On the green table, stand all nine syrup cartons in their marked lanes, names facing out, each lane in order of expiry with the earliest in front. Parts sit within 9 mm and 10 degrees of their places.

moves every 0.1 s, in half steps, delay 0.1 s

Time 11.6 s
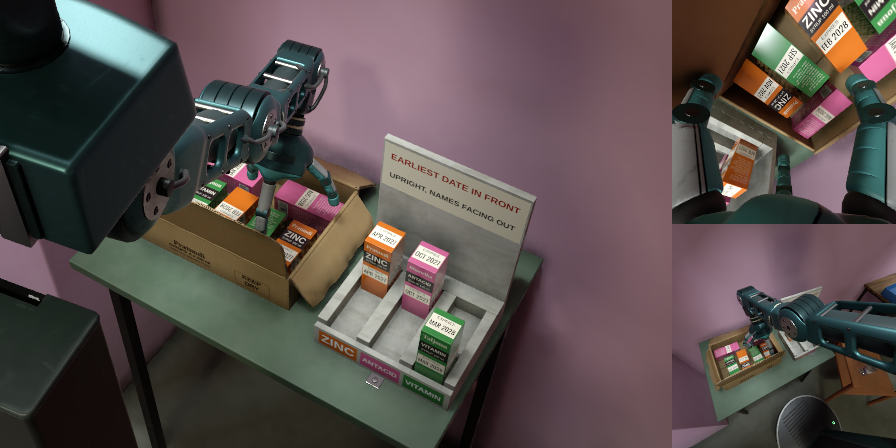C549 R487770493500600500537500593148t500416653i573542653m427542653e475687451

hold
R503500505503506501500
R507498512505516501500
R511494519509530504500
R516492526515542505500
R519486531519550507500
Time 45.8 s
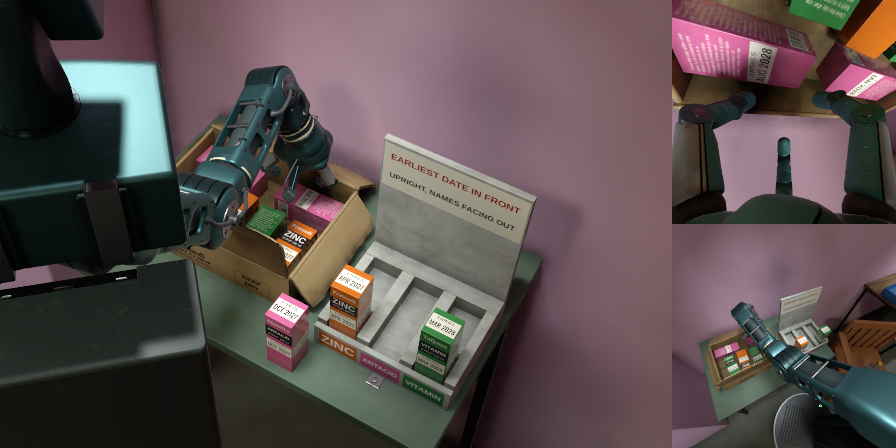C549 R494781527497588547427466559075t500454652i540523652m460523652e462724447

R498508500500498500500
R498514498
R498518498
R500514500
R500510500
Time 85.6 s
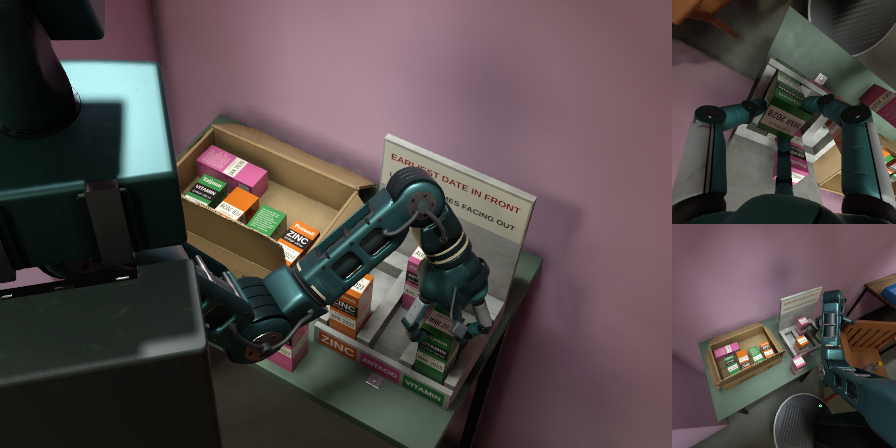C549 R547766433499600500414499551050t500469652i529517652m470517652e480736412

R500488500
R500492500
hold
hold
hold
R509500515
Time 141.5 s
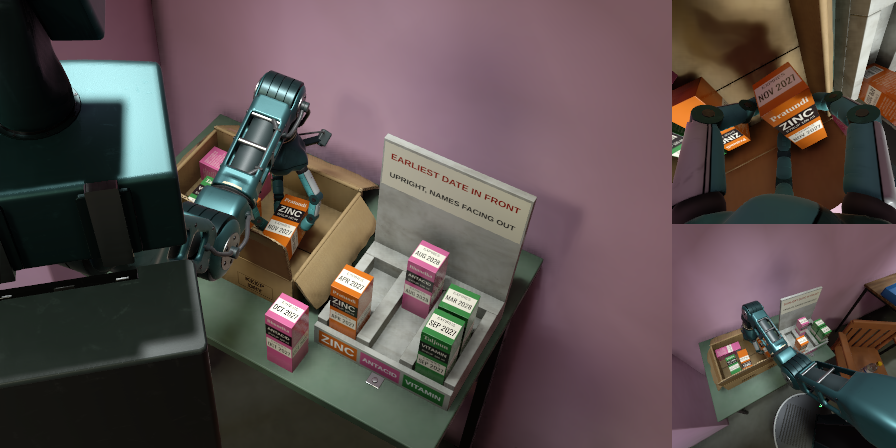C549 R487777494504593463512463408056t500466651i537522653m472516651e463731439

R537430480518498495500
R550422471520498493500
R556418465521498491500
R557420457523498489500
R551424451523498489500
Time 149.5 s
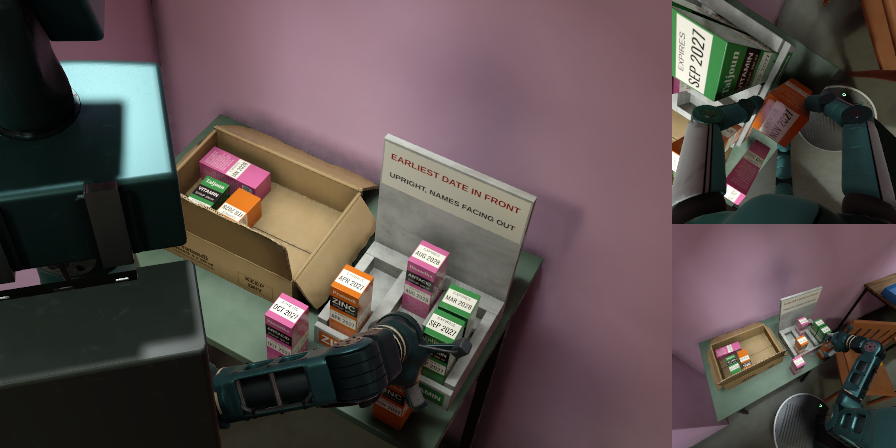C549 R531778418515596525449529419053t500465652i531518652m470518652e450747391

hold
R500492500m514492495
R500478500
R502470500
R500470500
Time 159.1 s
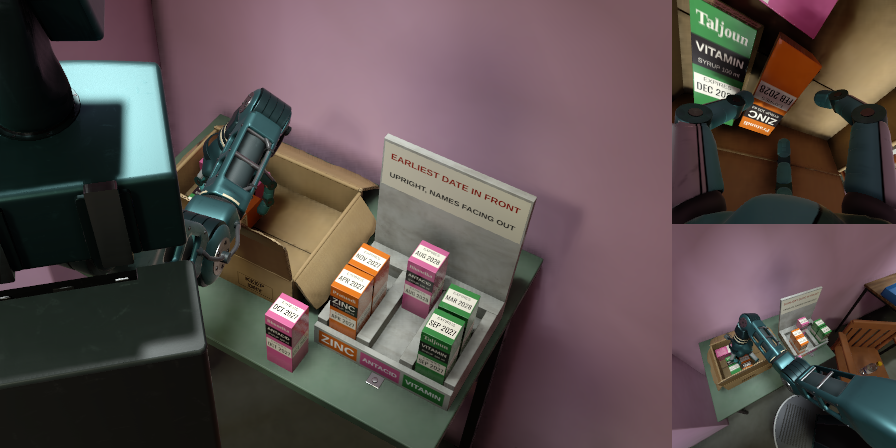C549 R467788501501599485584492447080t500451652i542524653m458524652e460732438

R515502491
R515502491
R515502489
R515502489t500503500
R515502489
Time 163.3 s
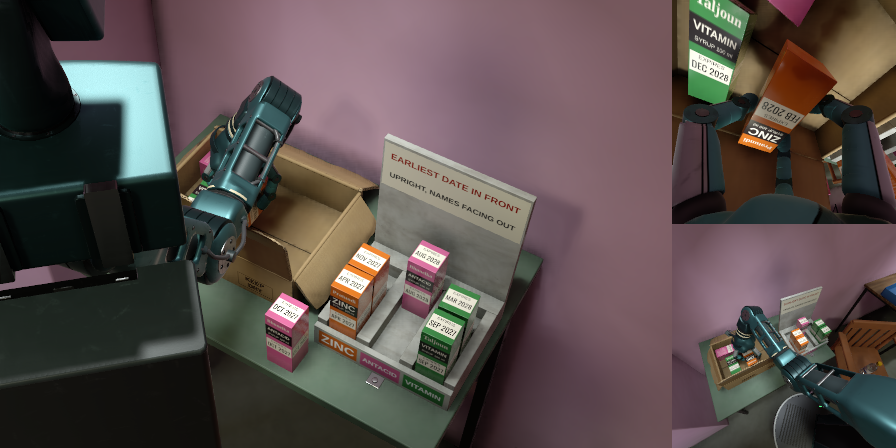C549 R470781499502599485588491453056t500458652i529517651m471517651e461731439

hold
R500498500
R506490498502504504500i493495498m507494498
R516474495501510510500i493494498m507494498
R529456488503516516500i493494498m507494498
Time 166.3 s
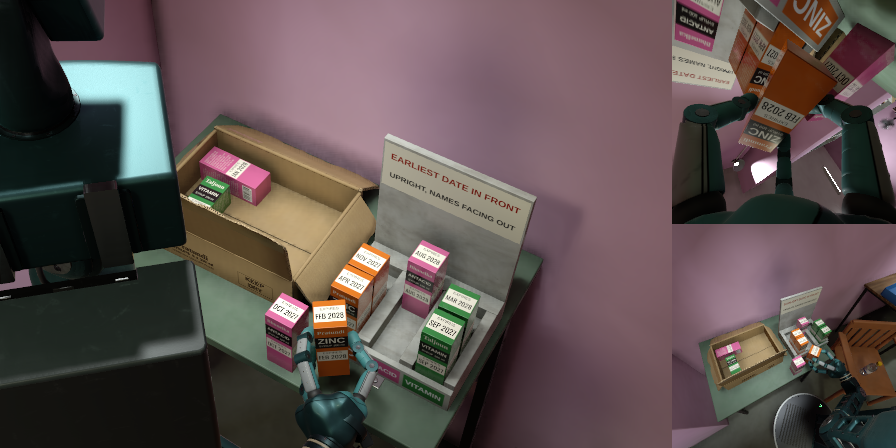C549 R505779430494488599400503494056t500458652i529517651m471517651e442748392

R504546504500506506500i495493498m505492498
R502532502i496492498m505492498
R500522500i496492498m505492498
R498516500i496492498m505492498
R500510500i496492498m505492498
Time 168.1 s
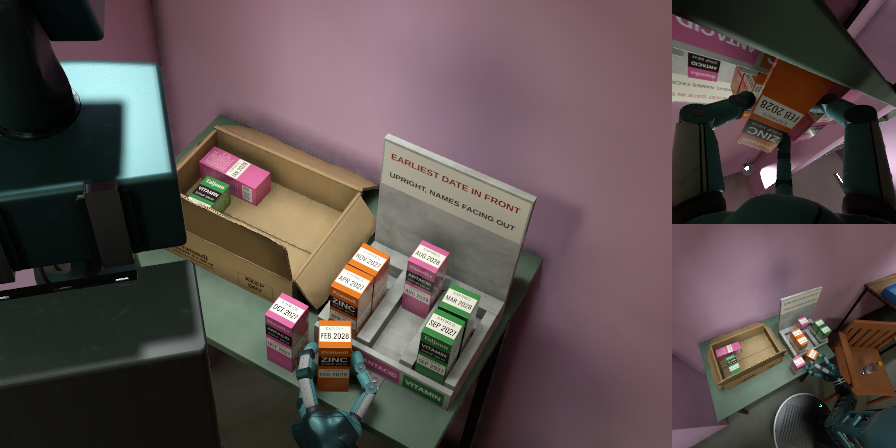C549 R505789430497489599400500497069t500452653i535520652m465520652e447747390

Rt500502500i503502501
R500490498t500503499m498501500
R500474496
R498460494t500501500
R498450492
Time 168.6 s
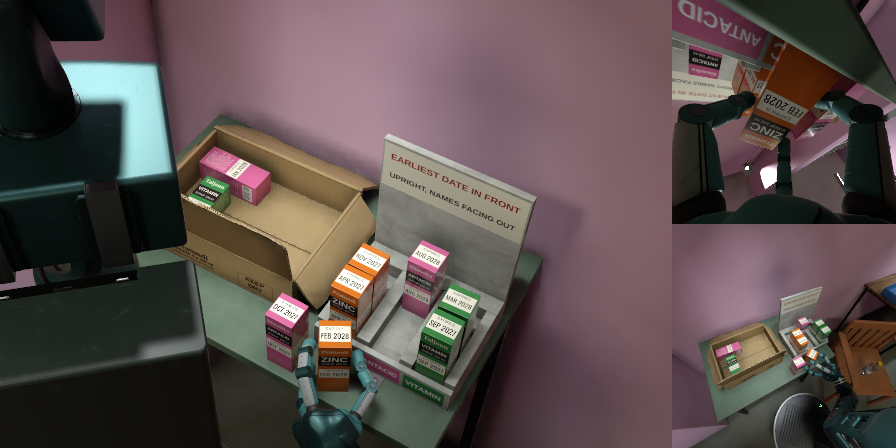C549 R505785430497489599400500497074t500454652i539523653m461523652e443748391

R501444490
R501444490
R498446492498496496500
R492452498493490490500
R484458499485484481500
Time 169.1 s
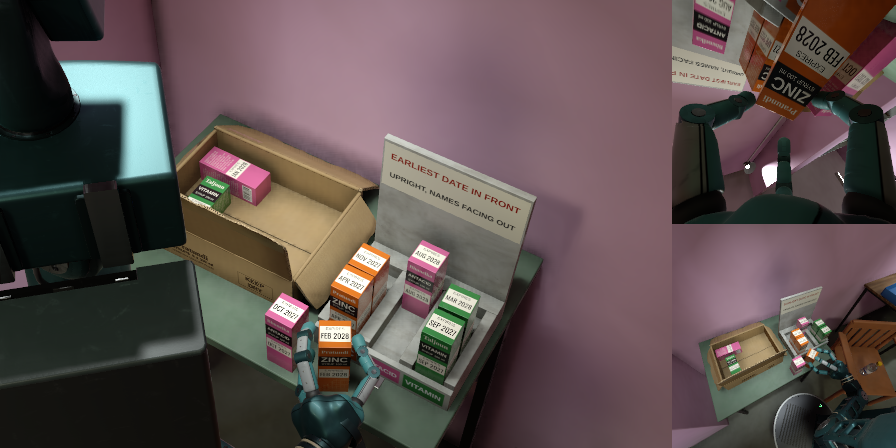C549 R505771427494491599400502494075t500454653i539523653m461523652e437747395

R476468501478478473500
R474474498470472464500t500505500i495497500m504498501
R476480495464470458500
R485482491465468452500t500505500m504498500
R495484490465468452500i497498499
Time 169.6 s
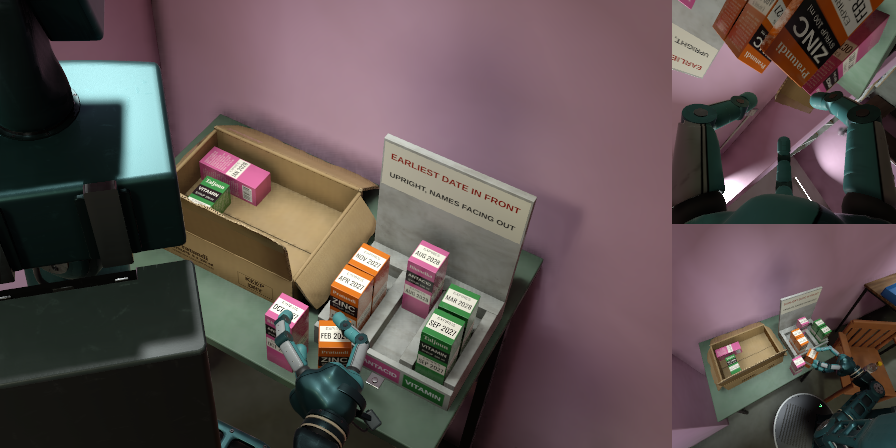C549 R498764426474522594409528468067t500458653i536521653m463521653e438747394

R504486492465470450500t500506499i493496498m507496498
R514488499467470450500t500502500i497499500m502499500
R520490507467470450500i501501500
R521492515469470450500i503502501
R519494519469470450500t500499500
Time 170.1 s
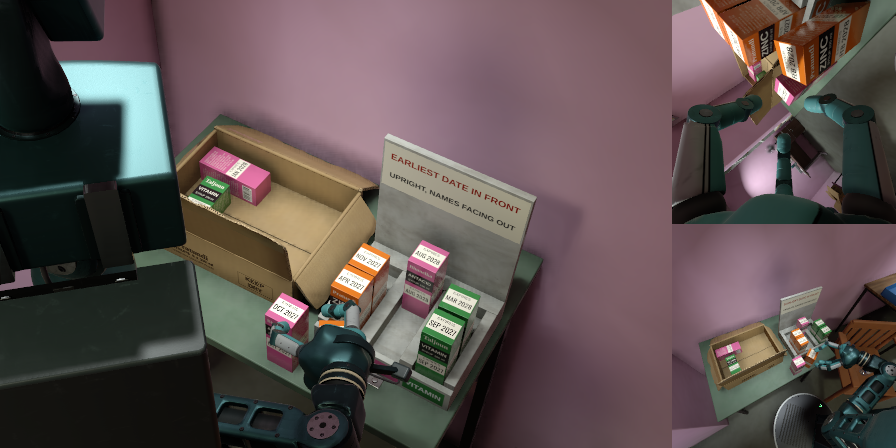C549 R501762426470564571442547433059t500461653i532519652m467519652e446748391

R521494521469470450500
R519498523469472452500
R519502521471474454500
R515508519476476459500
R511518515482480467500
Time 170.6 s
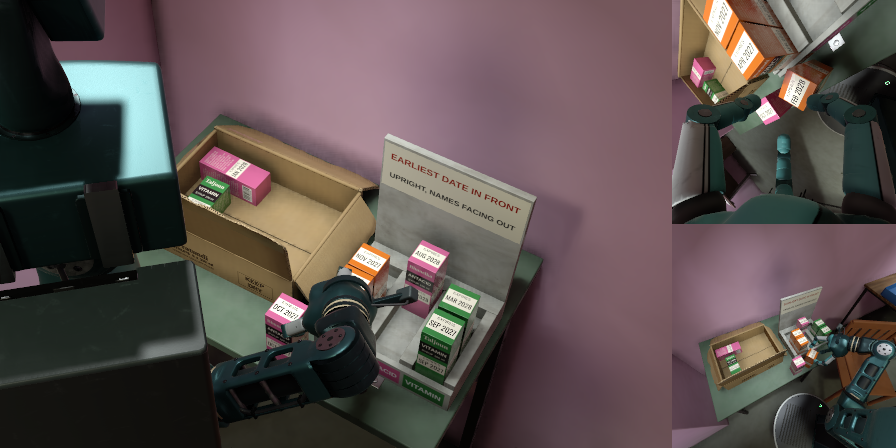C549 R506762431490590542485541410061t500461652i534520653m467519652e450747391

R507526510487486477500
R504530504493492488500
R502522502
R500510500
hold
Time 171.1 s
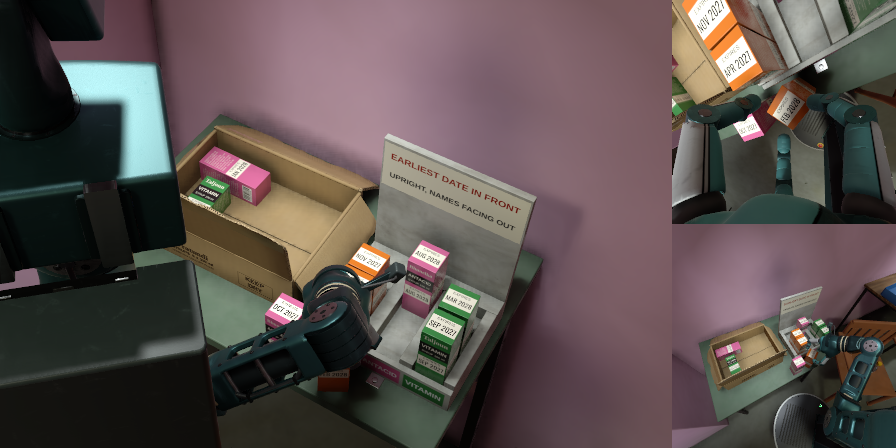C549 R508769432500594534499534406061t500461652i534520653m467519652e448747392

hold
R500500500
R500506500
R502516500
R502524500500498500500
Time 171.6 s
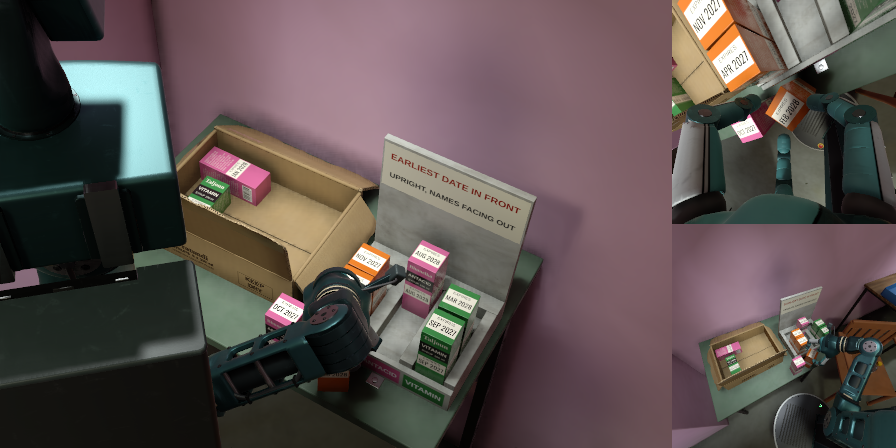C549 R508770432500594534499534406061t500461652i534520653m467519652e447747392

R502526500
R500524500
R500524500
R500522500
R500518500
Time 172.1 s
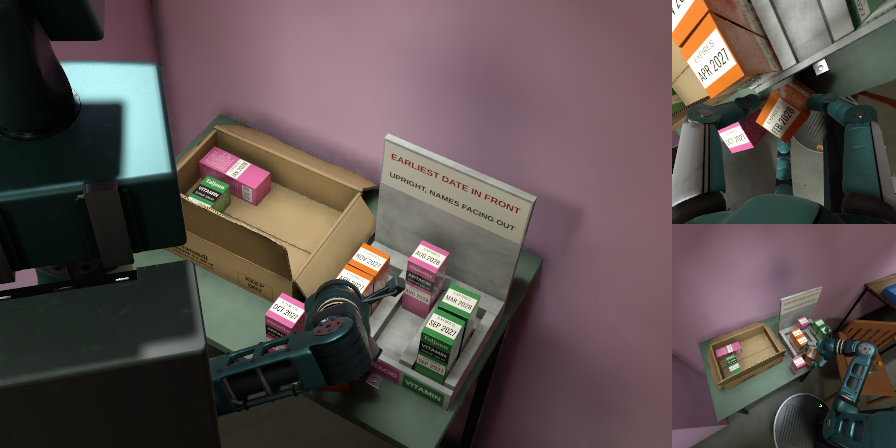C549 R509777432500594534499534406061t500461652i534520653m467519652e445748391

R500512500
R500506500
hold
hold
Rt500505500i496497500m504498500
hold
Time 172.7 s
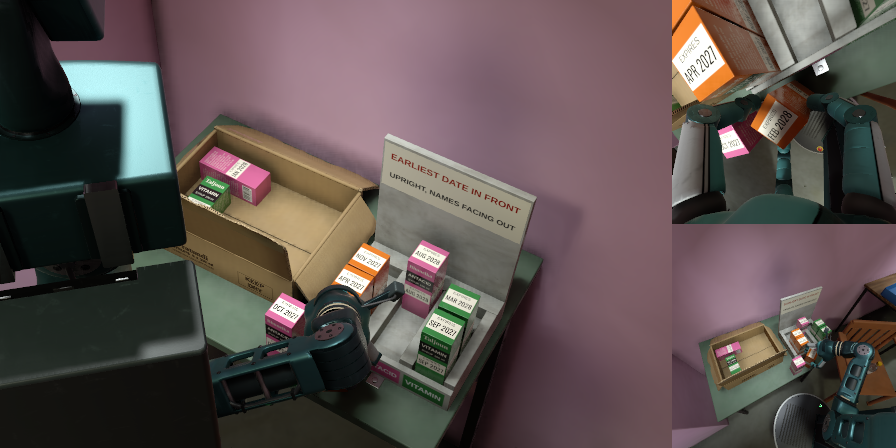C549 R509779432500594534499534406060t500461652i533519653m467519652e445748391

Rt500505500i496497500m504498500
Rt500502500i499500500m499500500
Rt500504499i495497499m505497499
Rt500508497i489494496m511494496
Rt500511496i485491494m516491494
Rt500510497i486492495m515492495
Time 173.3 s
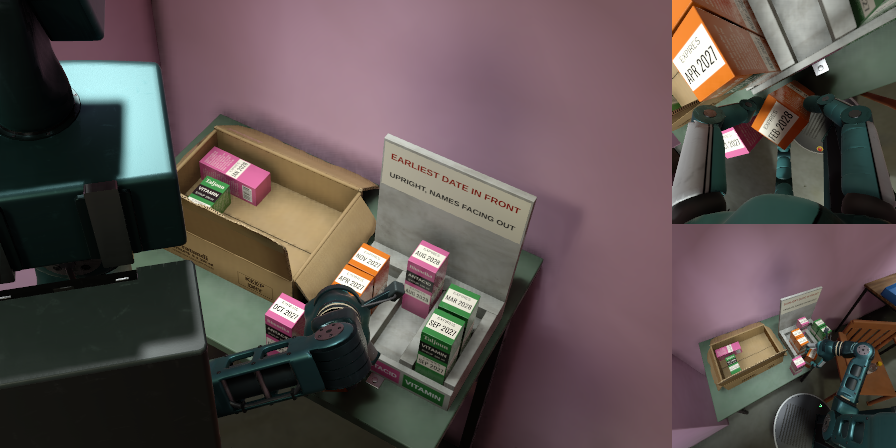C549 R509779432500594534499534406051t500467652i530517652m470517652e445748391

R500492500
R500478500
R500470500
R500470500i486493495
R500478500
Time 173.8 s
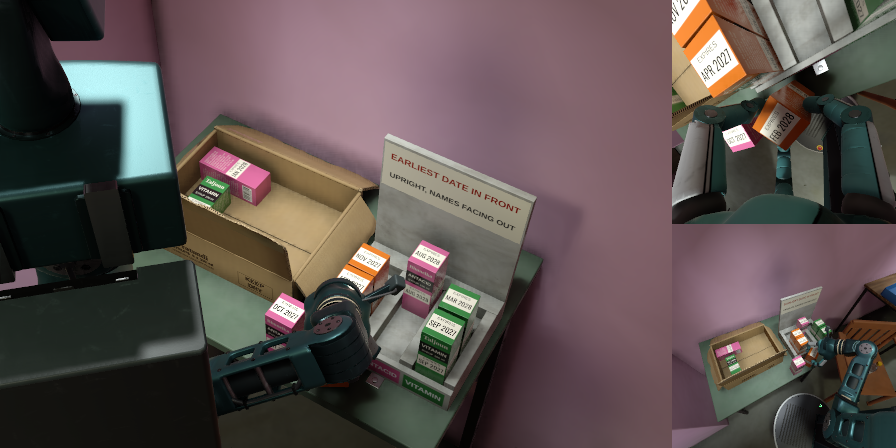C549 R509774432500594534499534406050t500468651i529517652m470517652e446748392

hold
hold
hold
R508484494498504498500
R519466489498510498500t500507498i486493495m514493495
R533448488496514496500i486493495m515493495
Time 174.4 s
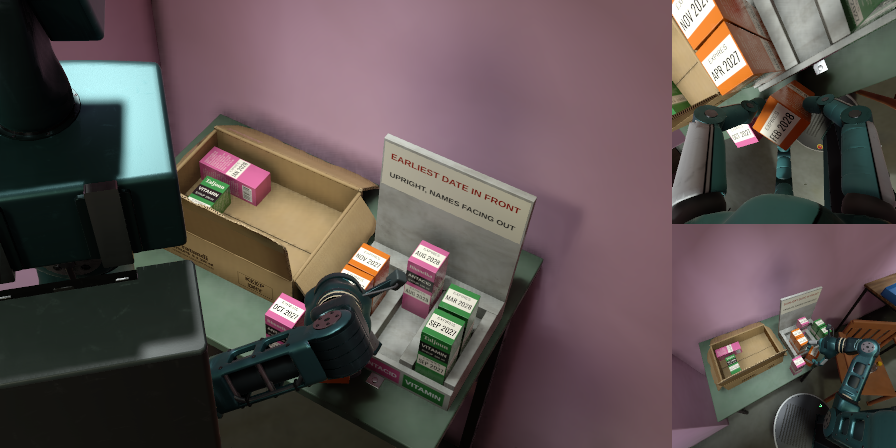C549 R510770431502594534498534406050t500469651i529517652m470517652e449747392

R547436493496518496500i486493495m515493495
R556426505496522496500i485494495m515493495
R559422522498522494500i485494495m515493495
R554422541500522494500i485494495m515493495
R545424557502524496500i485494495m515493495
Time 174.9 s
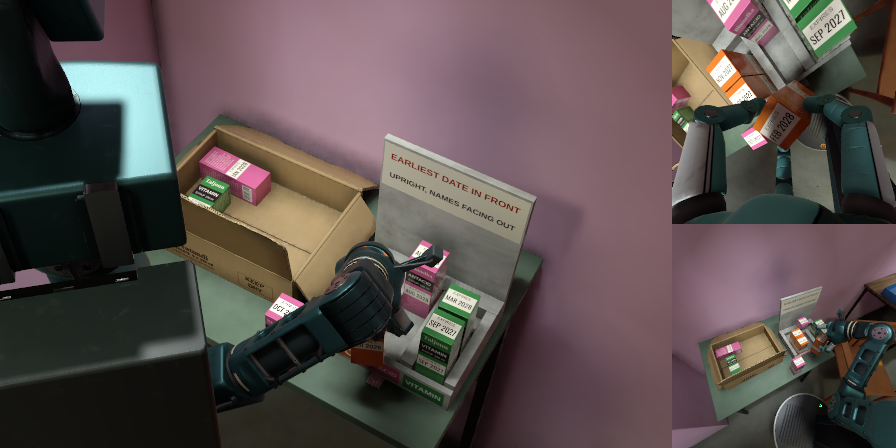C549 R524752433511595530482532407050t500468651i529517652m470517652e465745394

R536428570504524498500i485494495m515494495
R525436580506522498500i485494495m515494495
R513450589506520498500i485494495m515494495
R502464594508520500500i485494495m515494495
R490484594508518502500i485494495m515494495
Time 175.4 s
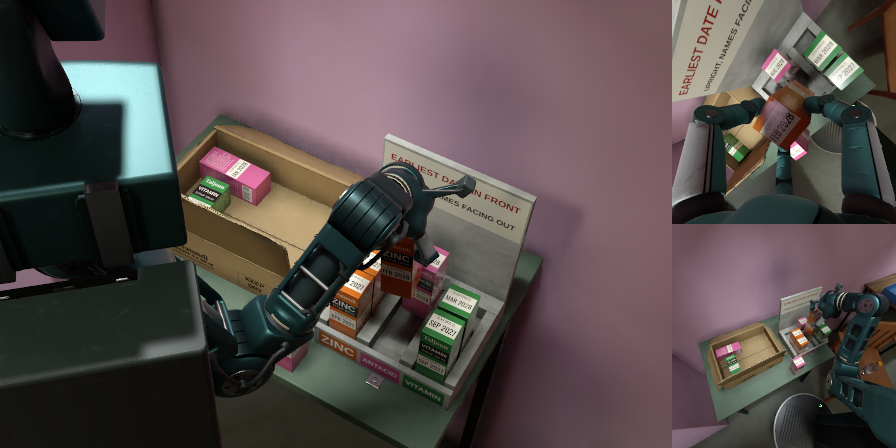C549 R531736454518593531464535414050t500468651i529517652m470517652e477739407

R485500587508516504500i485495495m515494495
R486514569506512502500i485495495m515494495
R489526549504508502500i485495495m515494495
R492544528i485495495m515494495
R497556510502502500500i485495495m516494495
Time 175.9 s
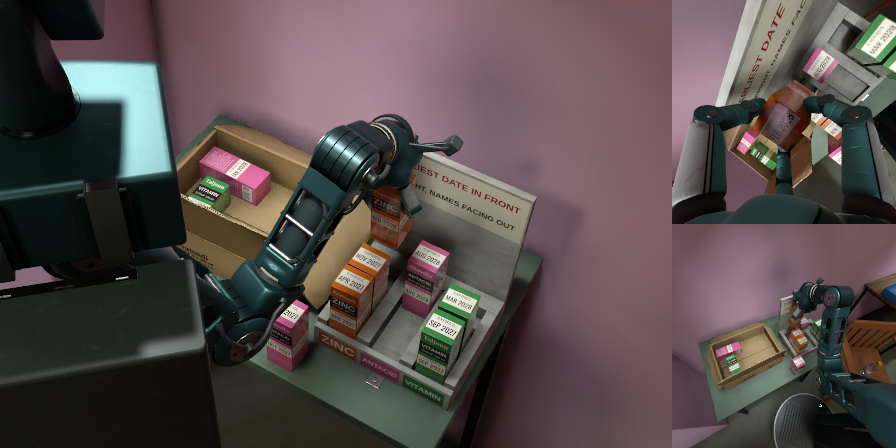C549 R528739473519593533453538420050t500468651i529517652m470517652e471740412

R500566500i485495495m516494495
R498570498i484495495m516494495
R498566500i484495495m516495495
R500556500i484495495m516495495
R500544500i484495495m516495495
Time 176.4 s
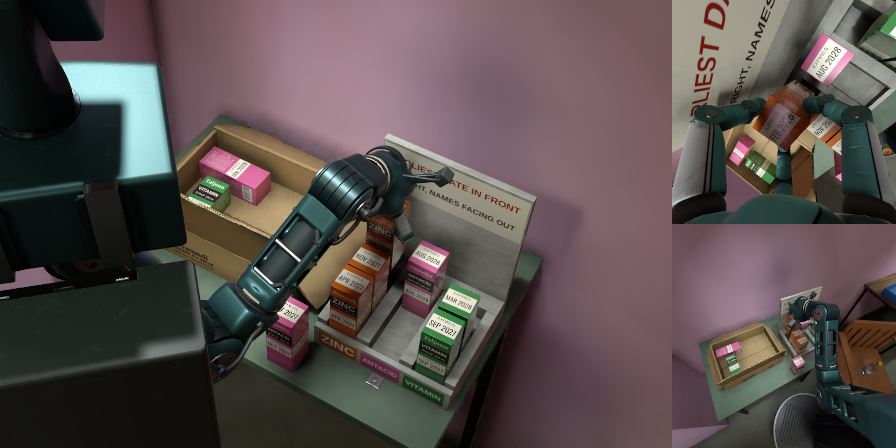C549 R528756474519592533452538421050t500468651i529517652m470517652e463744406

R500530498i484495495m516495495
R500514498i484495495m516495495
R500504500t500506498i484495495m516495495
Ri484495495m516495495
Ri484496495m516495495
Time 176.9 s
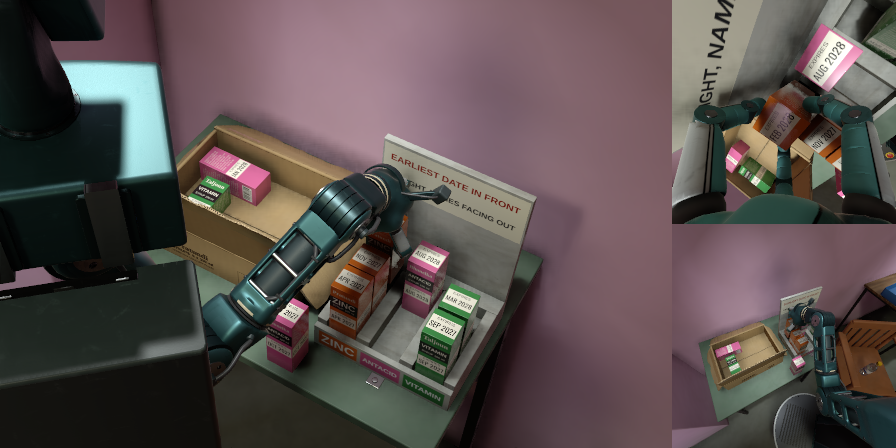C549 R528762474519592533452538421050t500468651i529517652m470517652e461745405

Ri484496495m516495495
R498498498496500502500i484496495m516495495
R498500498492500506500i484496495m517495495
R500504498492500506500i484496495m517495495
R500510500494500504500i484496495m517495495
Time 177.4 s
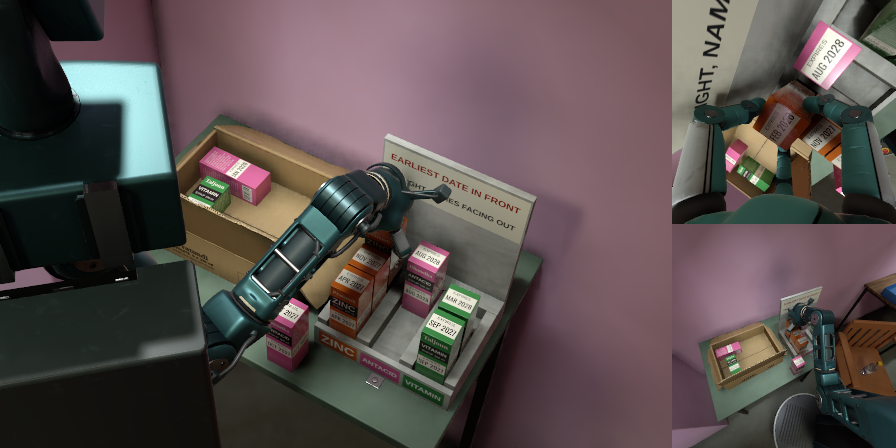C549 R528763473517594529451534419050t500468651i529517652m470517652e463744406

R500514500i484496495m517495495
R500518500i484496495m517495495
R498524498i483496495m517495495
R500524500t500506499i483496495m517495495
R500524500i483496495m517495495
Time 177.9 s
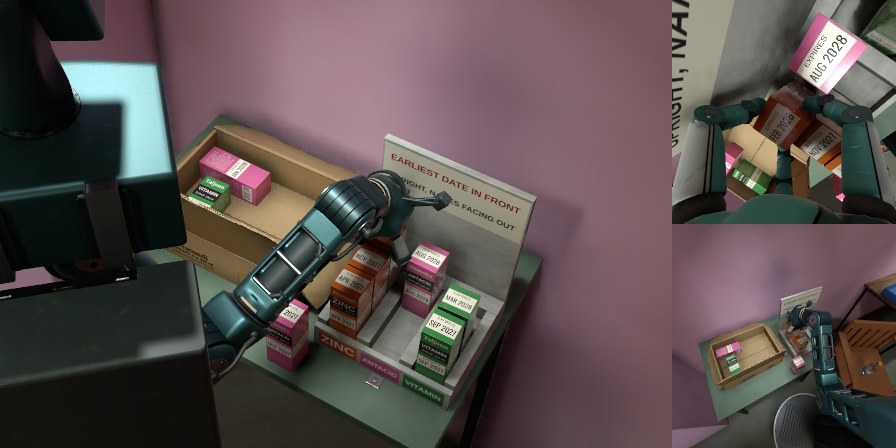C549 R528768473516595528451532419050t500468651i529517652m470517652e462744406

R500518500i483496495m517495495
R500510500i483496495m517495495
Ri483496495m517495495
Ri483496495m517495495
Ri483496495m517495495
R500500500t500504498i487497496m513496496
Rt500501500i496499499m504499499
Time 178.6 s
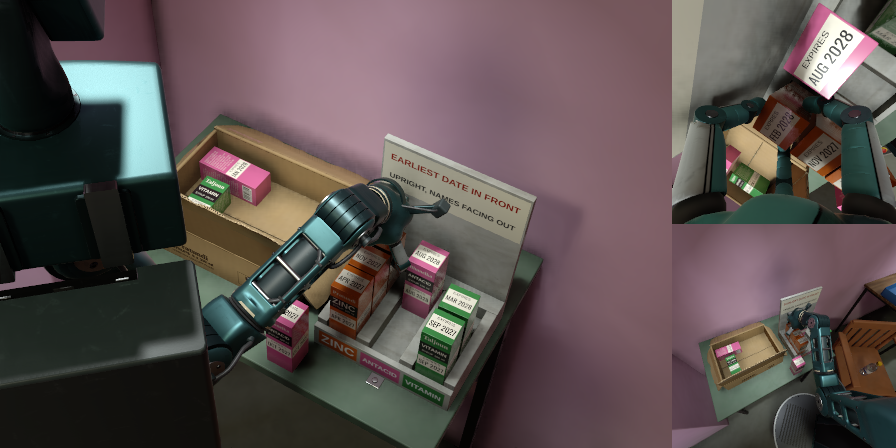C549 R528771473516595528451532419050t500468652i529517652m470517652e461745405

Rt500499500i501500500m499500500
Rt500499500i501501500m499501500
Rt500498500i501501500m499501500
Rt500497500i502501500m499501500
Rt500497500i502501500m498501500
Ri502501500
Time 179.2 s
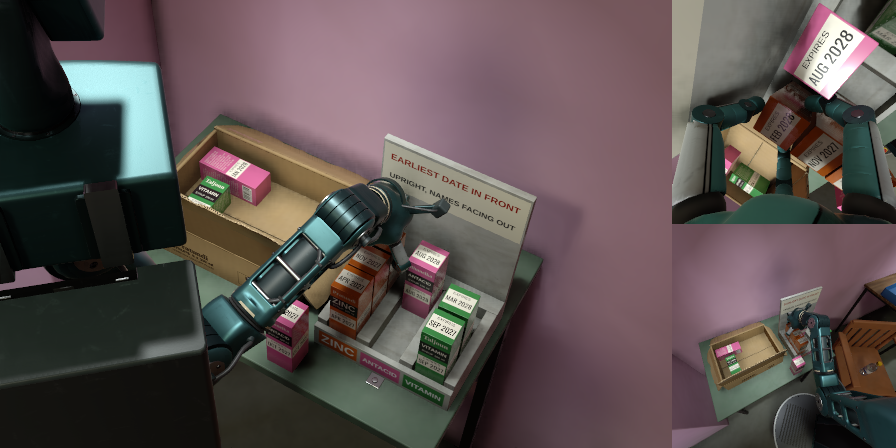C549 R528771474516595528451532419057t500464652i532519652m467519652e461745405

R500498500
R500484500m501500500
R498468500
R494458502498498500500t500498500
R486458503498494500500m499500500
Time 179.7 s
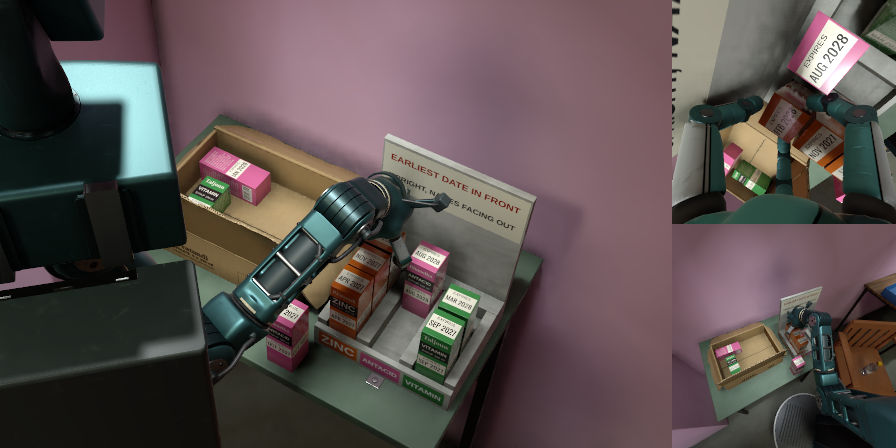C549 R527765473516595527451532419059t500463652i533519652m467519652e462744406

R467466510496484500500
R447474517494474500500
R424484526492462500500
R410496533490454499500t500496500i502501500m497502500
R406510536488450499500t500491500i507504500m492504500
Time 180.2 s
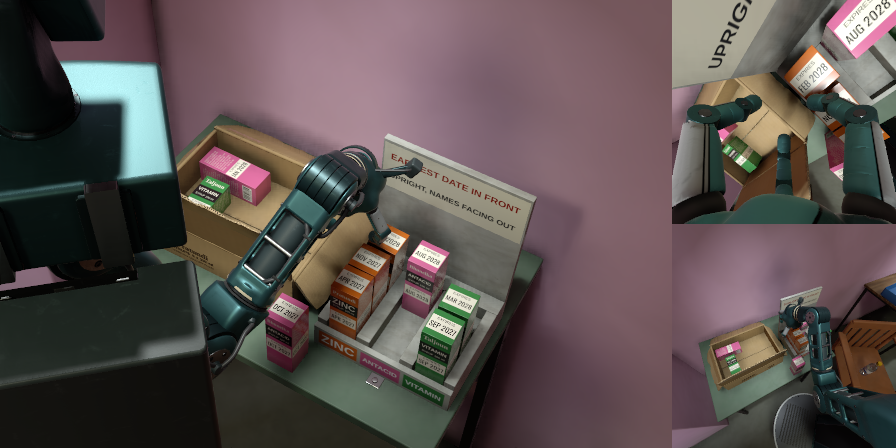C549 R511760479510596525476527407061t500461652i534520652m466520652e461744409

R407518541486448499500t500491500i508505500
R411522549486444501500m494503500
R415524555486442503500
R416526557484440505500
R416526557484442505500
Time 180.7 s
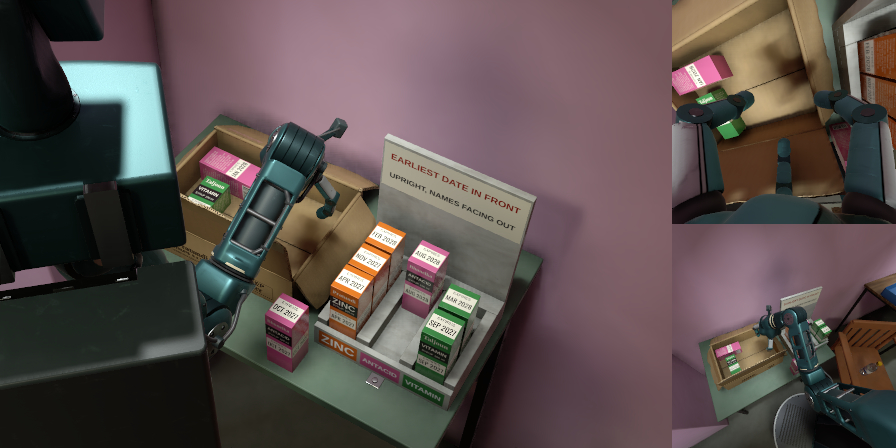C549 R487766492499599513527513405079t500452652i542524652m459524652e461742418

R415526555486442503500
R413526553486440503500
R411526551486440503500
R413526549486442503500
R423528541488450503500
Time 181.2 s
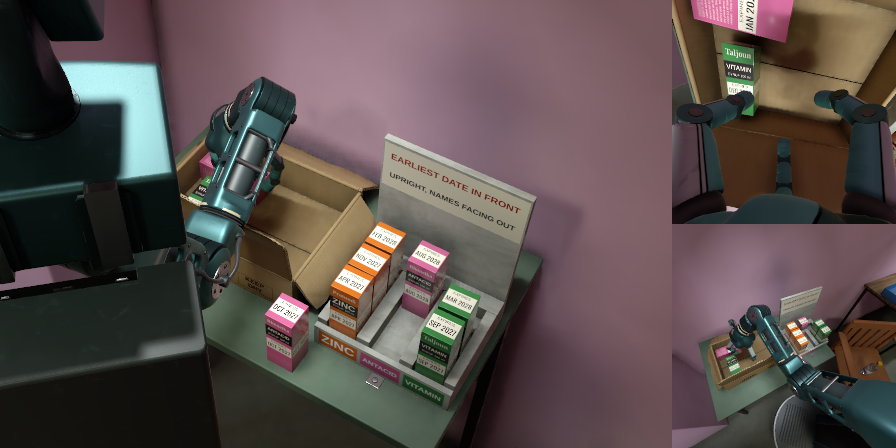C549 R463773505494600496573502432079t500452652i542524652m459524652e459734435

R436530534492458504500
R453536521494470502500
R471540512496482502500
R488536505
R498528502502498500500
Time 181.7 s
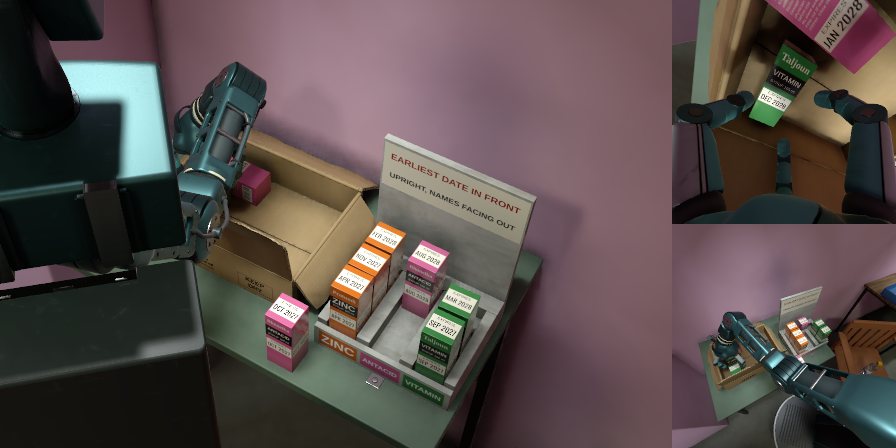C549 R452783511494599489588500452079t500452652i542524652m459524652e456728445

R502516500
R500506498500500500500
R500500500
hold
hold
R500508500
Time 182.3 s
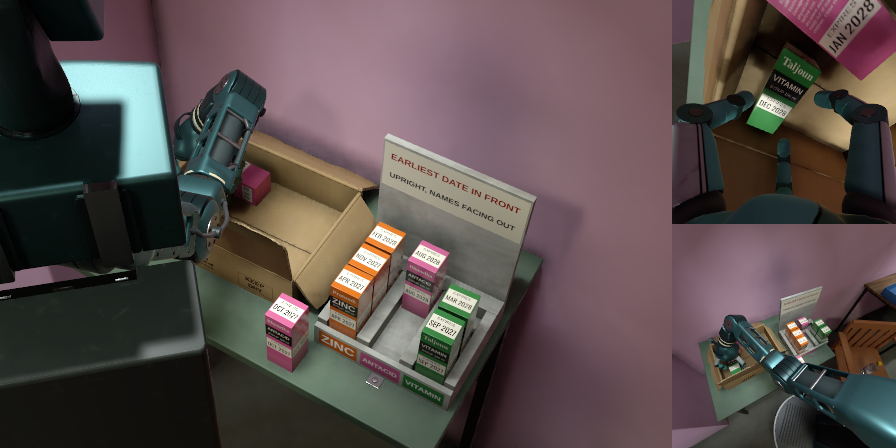C549 R452785511494599489588500452079t500452652i542524652m459524652e456728444

R500518500
R500524500
R500524502
R500522502502500500500
R500520500
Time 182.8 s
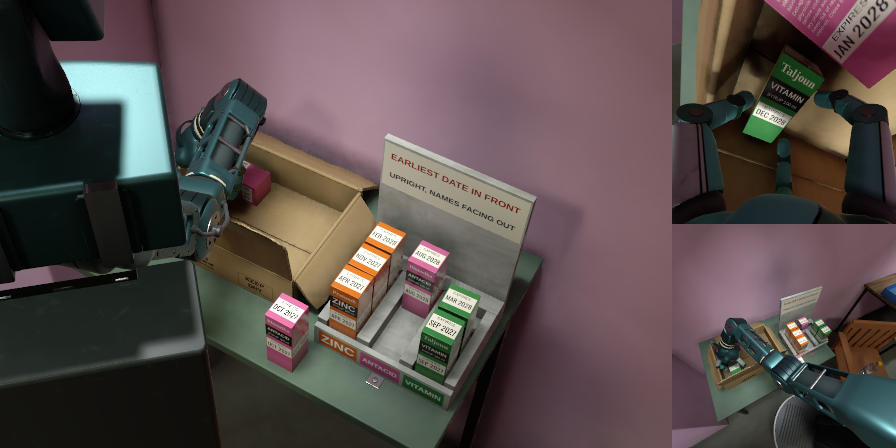C549 R452790511494599489588500452079t500452652i542524652m459524652e456728445

R500518498
R500514498
R500508500
hold
hold
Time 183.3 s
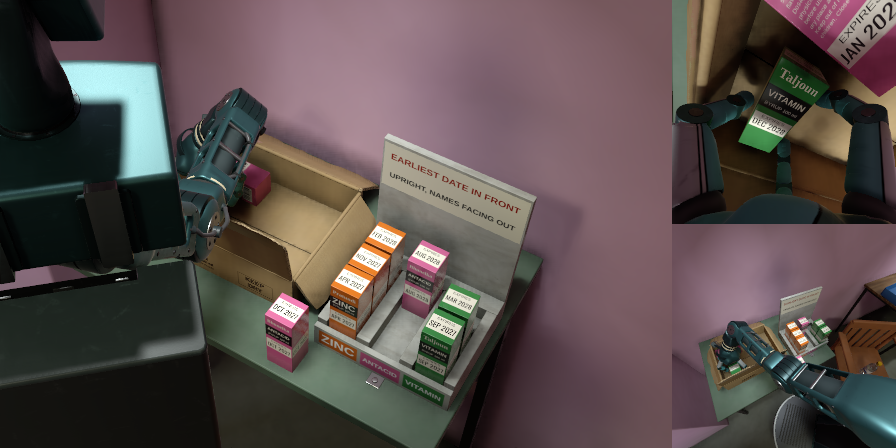C549 R452793511494599490588500452079t500452652i542524652m459524652e456728444

R500500500t500503500i498499500m502499500
Rt500508500i493496500m507496500
Rt500512500i490494500m510494500
Rt500512500i490494500m510494500
Rt500500499i499500500m501500500
Rt500504499i496498499m504497499
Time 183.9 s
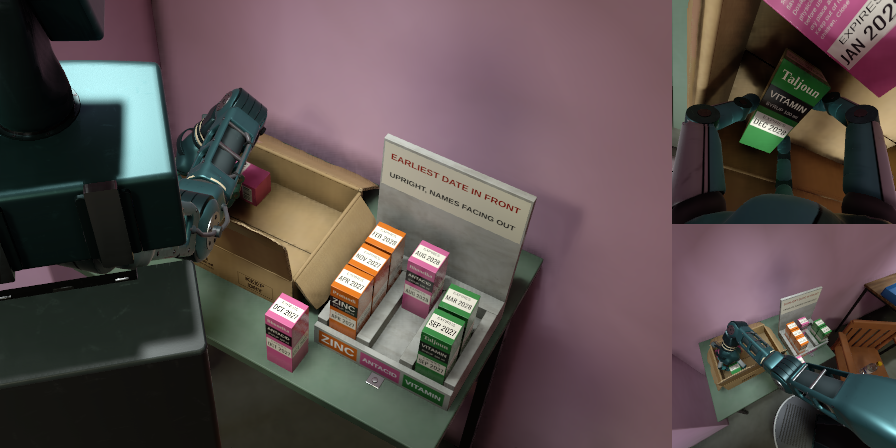C549 R452793511494599490588500452065t500458652i535520653m465520653e456728444

Rt500509497i491495497m510494497
Rt500511497i489493496m512493496
R500496500t500514497i488492497m512492497
R500482500t500515497i490493498m510493497
R500464500t500514497i492494498m508494497
R500450500i490494497m510494497
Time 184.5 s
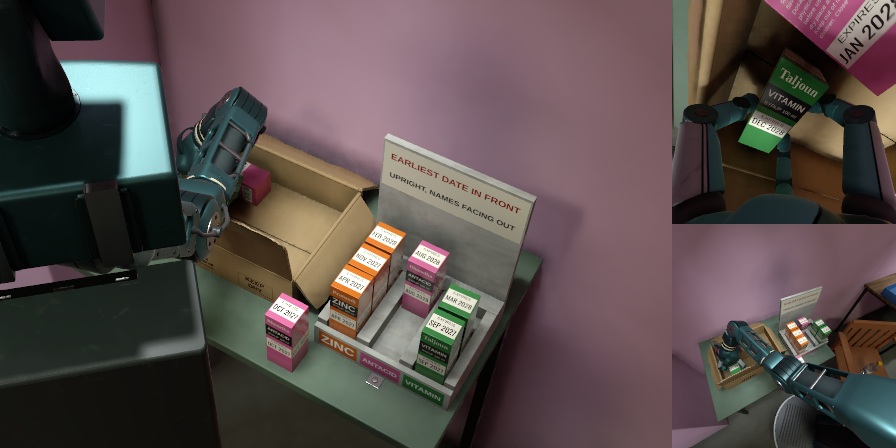C549 R452791511494599490588500452057t500458652i530517651m470517651e456728444

R500444500
R500454500
R500468500
R500482500
hold
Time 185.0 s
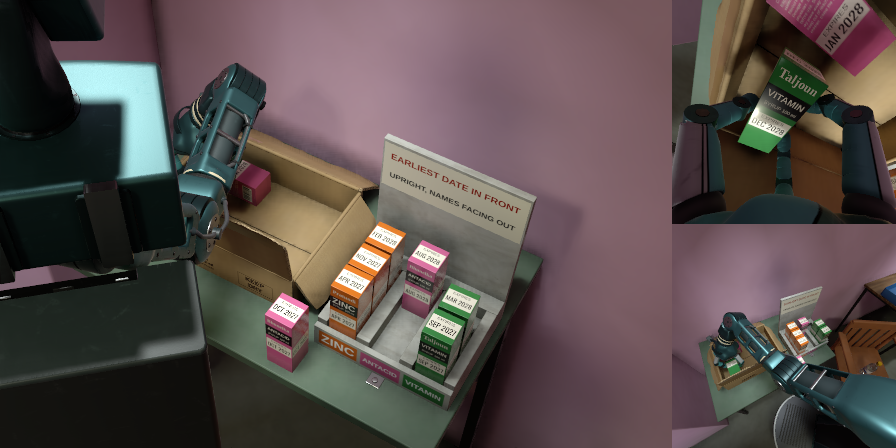C549 R452780511494599490588500452056t500458652i529517651m471517651e456728444

hold
hold
R514492493504500498500
R531482486508502494500
R552472475515504491500
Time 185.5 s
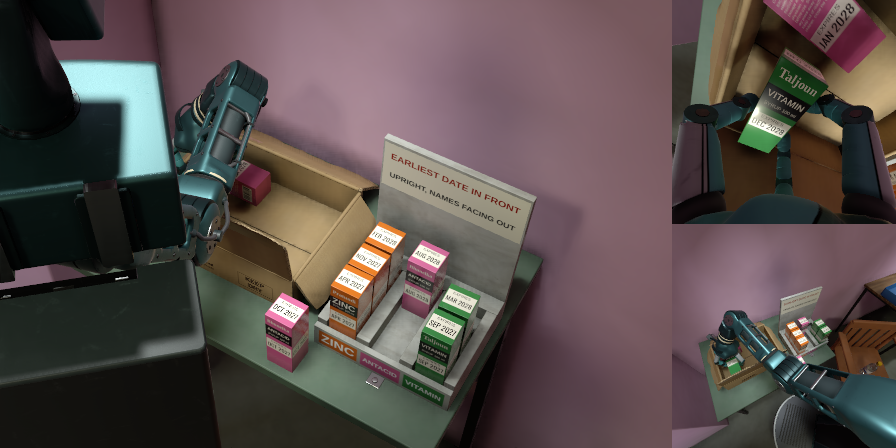C549 R455778510496600493588500452056t500458652i529517651m471517651e457730442

R564464466519504489500
R573456456523506485500
R577452451523506483500
R579452445525506483500
R579452445525506483500
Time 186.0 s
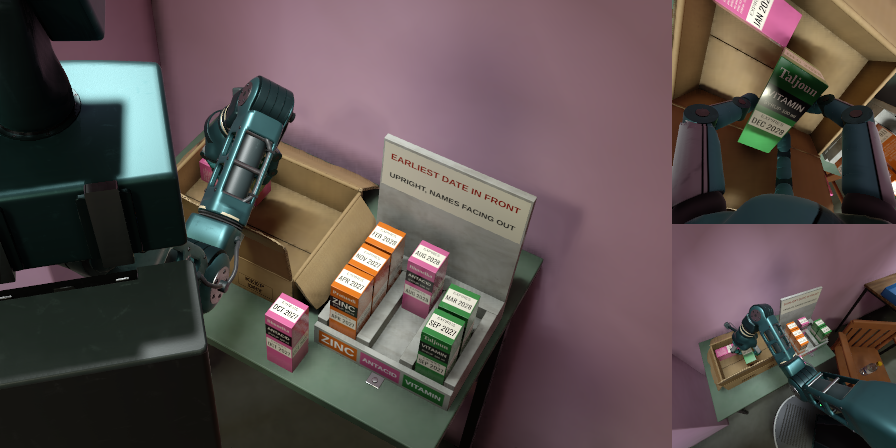C549 R475767498509599514585499447056t500458652i529517651m471517651e460738427

R578452443525506481500
R576452442525508481500
R574454440525508481500
R572454436525508481500
R568456432525508479500
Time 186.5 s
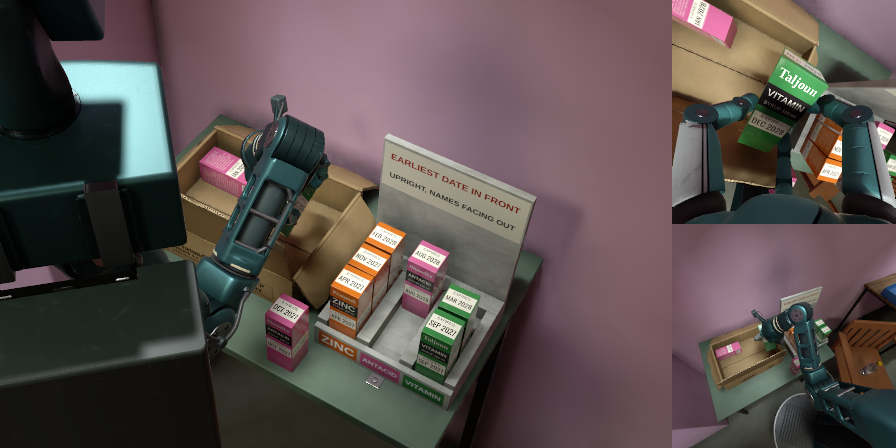C549 R496754483527589536581499442056t500458652i529517651m471517651e461743412

R564458430523508479500
R553462425523506481500
R539470420521506483500
R521478411519508485500
R506486402519508485500
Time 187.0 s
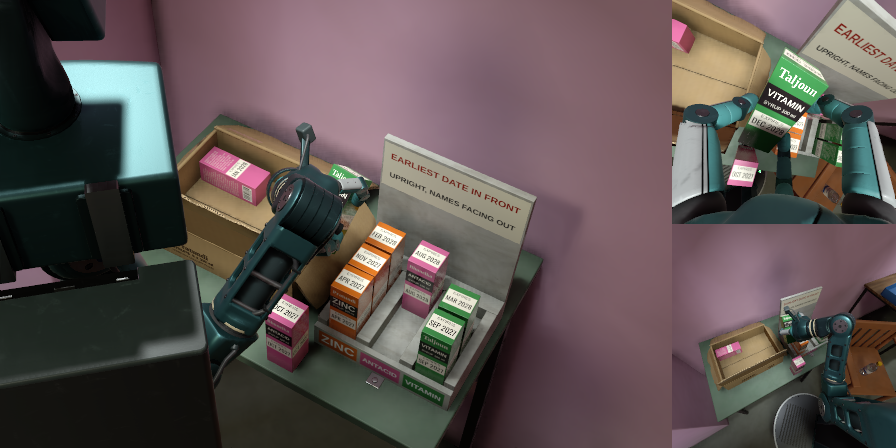C549 R509744462543574552577500436056t500458652i529517651m471517651e455746398

R498498398519508485500
R496510400517508483500
R503526410515510483500
R513542421515512483500
R526560427515514479500
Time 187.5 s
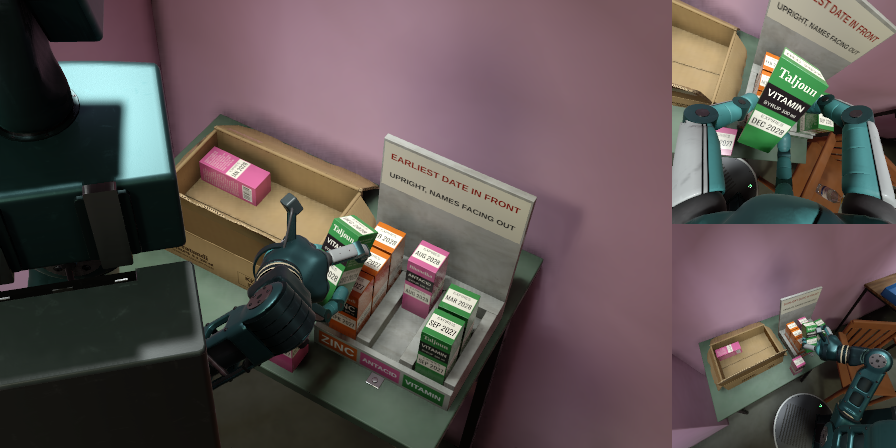C549 R510748437558557559572499430056t500458652i529517651m471517651e432747391

R536572432517516477500
R544580439520516475500
R549582445520518473500
R549584451520518473500
R545584455520518473500
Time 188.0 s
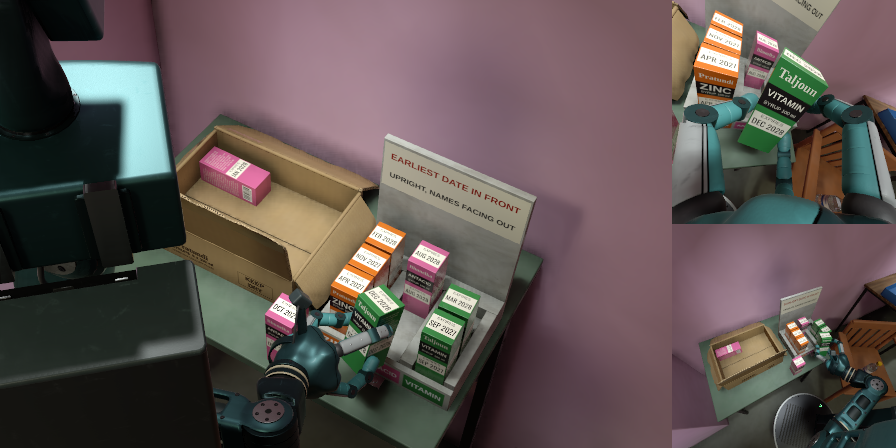C549 R523768421577529557560498420056t500458652i529517651m471517651e428746397

R536578464517516477500
R528572474515512481500
R515562485509508489500
R506550494504504494500
R500534500
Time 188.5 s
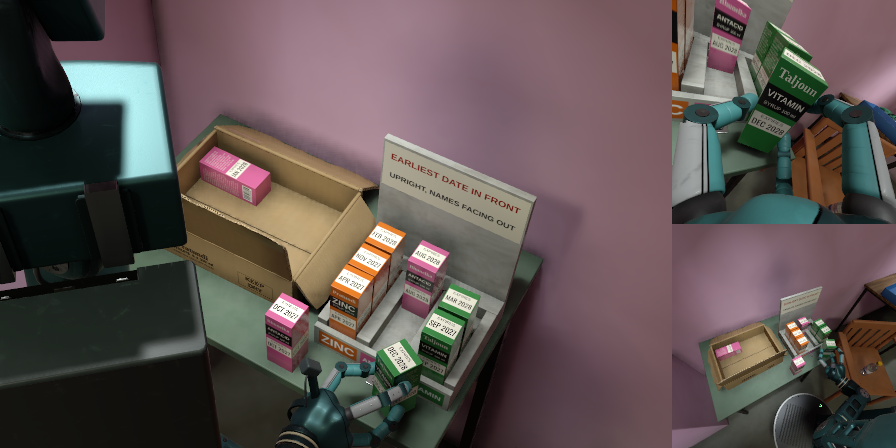C549 R530785414585510551552500414056t500458652i529517651m471517651e437747394

R500524500
R500518500
R500514500
R500508500
hold
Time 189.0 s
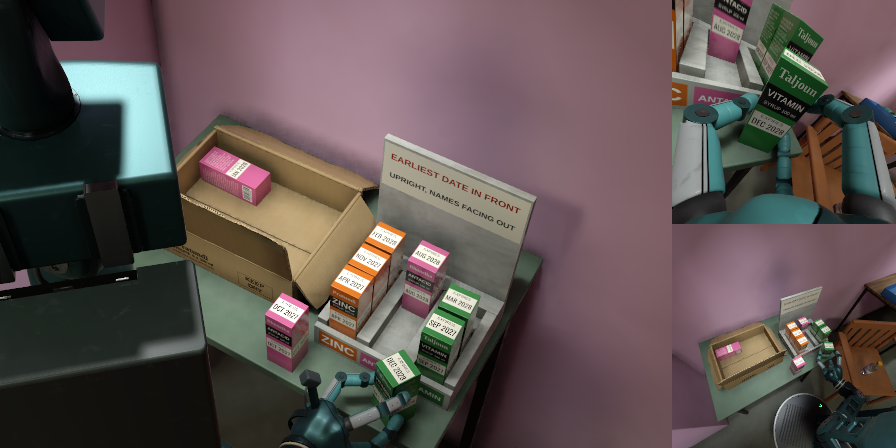C549 R530790414585510551552500414056t500458652i529517651m471517651e440747393

hold
Rt500511498i494496498m506496498
Rt500504499i498499499m502499499
Rt500499500i501500500m499500500
Rt500499500i501501500m499501500
Rt500499500i502501500m498501500
Rt500499500i502501500m497501500
Rt500496500i506504501m493504501
Ri509505501m491505501
